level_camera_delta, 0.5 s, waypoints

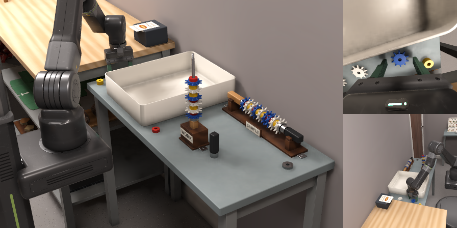R -243 949 2042, 0 100 0, -96 0 -29, 72. Base. Camera 979, -2 49 87, 100 4 0

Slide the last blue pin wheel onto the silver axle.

R500516499 B500500500
